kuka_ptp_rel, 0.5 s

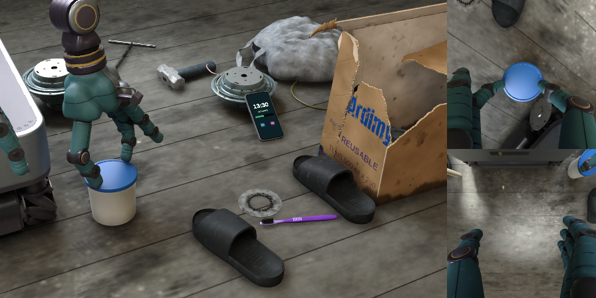R joints -38 96 -32 92 -106 -16 53, 550 43 412, 0 0 -100, 0 100 0, 202, tips 0 -119 232, 37 116 235, 0 116 235, -37 116 235. L joints 82 106 20 85 14 -38 18, 304 390 139, 16 8 -98, 58 -82 3, 85, tips 0 58 231, 37 -139 226, 0 -56 235, -37 -124 232. Torso joints 27. Camera 1500 34 1069, -71 38 -58, 46 89 2

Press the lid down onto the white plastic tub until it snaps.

R: PTP_REL {A1 -0.04, A2 0.03, A3 -0.03, A4 -0.02, A5 -0.02, A6 -0.04, A7 0.07}
L: PTP_REL {A1 -0.09, A2 0.33, A3 -0.06, A4 -0.63, A5 -0.03, A6 0.31, A7 0.02}
L: GRIP(86.7)
L: SET_thumb({thumb_x 0.0, thumb_y 26.9, thumb_z 3.9})
L: SET_index({index_x 0.0, index_y -19.6, index_z -15.2})
L: SET_middle({middle_x 0.0, middle_y -36.9, middle_z 7.1})
L: SET_ring({ring_x 0.0, ring_y -32.3, ring_z -18.8})
